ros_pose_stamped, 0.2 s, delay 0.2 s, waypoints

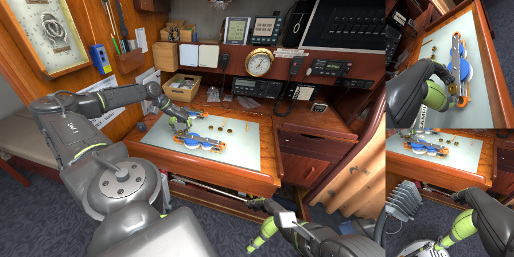R 281 141 64, -42 30 -86, 73 67 -12, 96, tips 15 -12 123, 21 106 124, 4 106 125, -13 107 122, -28 104 102. L 294 579 74, -1 0 -100, -90 43 1, 30, tips 15 -24 124, 24 -70 126, 6 -69 125, -10 -41 60, -22 -41 54. Base. Head 59 38. Camera 63 78 527, 40 67 -62, 86 -51 0
right_pose: {position: {x: 0.2809, y: 0.1411, z: 0.0637}, orientation: {x: -0.402, y: -0.876, z: -0.051, w: 0.262}}
right_gripper: {position: 0.0960}
right_thumb: {thumb_x: 0.0150, thumb_y: -0.0120, thumb_z: 0.1231}
right_index: {index_x: 0.0211, index_y: 0.1057, index_z: 0.1242}
right_middle: {middle_x: 0.0040, middle_y: 0.1063, middle_z: 0.1253}
right_ring: {ring_x: -0.0125, ring_y: 0.1067, ring_z: 0.1216}
right_little: {little_x: -0.0281, little_y: 0.1044, little_z: 0.1022}
left_pose: {position: {x: 0.2936, y: 0.5792, z: 0.0736}, orientation: {x: 0.534, y: -0.845, z: -0.003, w: 0.001}}
left_gripper: {position: 0.0303}
left_thumb: {thumb_x: 0.0149, thumb_y: -0.0241, thumb_z: 0.1241}
left_index: {index_x: 0.0242, index_y: -0.0699, index_z: 0.1255}
left_middle: {middle_x: 0.0065, middle_y: -0.0690, middle_z: 0.1248}
left_ring: {ring_x: -0.0099, ring_y: -0.0412, ring_z: 0.0597}
left_little: {little_x: -0.0222, little_y: -0.0405, little_z: 0.0538}
base: {forward: 0.0000, left: 0.0000, turn_left: 0.000}
head: {pan: 1.037, tilt: 0.672}

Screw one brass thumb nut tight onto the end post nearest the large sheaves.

right_pose: {position: {x: 0.2816, y: 0.1412, z: 0.0634}, orientation: {x: -0.406, y: -0.874, z: -0.052, w: 0.262}}
left_pose: {position: {x: 0.2930, y: 0.5799, z: 0.0741}, orientation: {x: 0.764, y: -0.645, z: 0.000, w: -0.001}}
left_gripper: {position: 0.0308}
left_thumb: {thumb_x: 0.0148, thumb_y: -0.0242, thumb_z: 0.1237}
left_index: {index_x: 0.0242, index_y: -0.0701, index_z: 0.1255}
left_middle: {middle_x: 0.0064, middle_y: -0.0691, middle_z: 0.1247}
left_ring: {ring_x: -0.0099, ring_y: -0.0402, ring_z: 0.0655}
left_little: {little_x: -0.0217, little_y: -0.0399, little_z: 0.0567}
base: {forward: 0.0001, left: -0.0001, turn_left: 0.000}
